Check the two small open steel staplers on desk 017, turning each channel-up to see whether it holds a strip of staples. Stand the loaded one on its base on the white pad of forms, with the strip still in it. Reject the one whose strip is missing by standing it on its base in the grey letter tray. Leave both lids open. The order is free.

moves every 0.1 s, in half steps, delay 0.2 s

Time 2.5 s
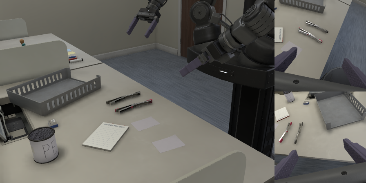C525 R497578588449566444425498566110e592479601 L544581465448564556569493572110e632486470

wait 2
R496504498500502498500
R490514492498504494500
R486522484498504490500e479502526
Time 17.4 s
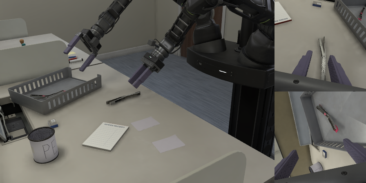C525 R425594539446556437537583542110e523509617 L490617519431565468458500591040e568519479

hold
hold
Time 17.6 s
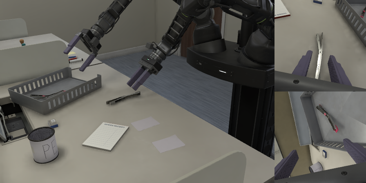C525 R425594539446556437537583542110e523509617 L489621522432564465455500589040e564521487

hold
L502500500
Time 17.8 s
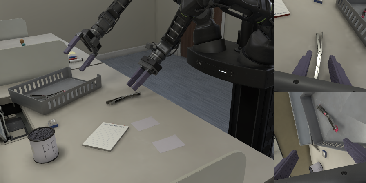C525 R425594538446556437537583542110e523509617 L489621522432565465454500589040e563522488

hold
L502506500500500502486
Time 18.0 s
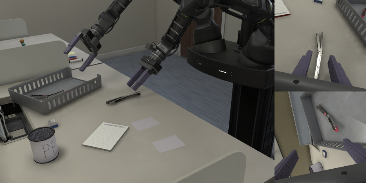C525 R425594538446556437537583542110e523509617 L489621522432565465454500589040e563521488

L500522500
L498530500500500500480
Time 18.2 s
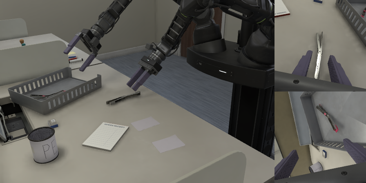C525 R425594539446556437537583542110e523509617 L489621522432564465454500589040e563522488

R502498500 L500528500
L500524500
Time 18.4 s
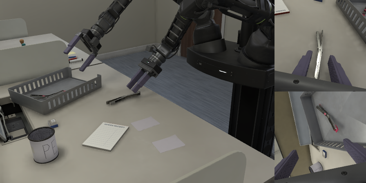C525 R425594539446556437537583542110e523509617 L488625522432564465454500589040e562523489

L502522502
L502516500
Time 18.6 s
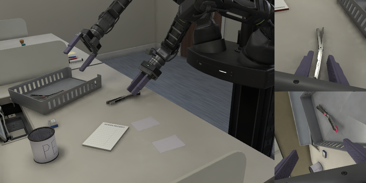C525 R425594539446556437537583542110e523509617 L488628522432564465454500589030e561526490

hold
hold
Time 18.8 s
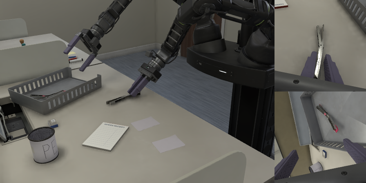C525 R425594539446556437537583542110e523509617 L488630522432564465454500589020e560528490

hold
L502498500500500502480
hold
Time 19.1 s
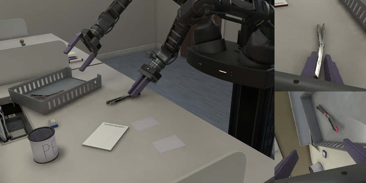C525 R425594539446556437537583542110e523509617 L488631522432564465454500589020e560528490

hold
hold
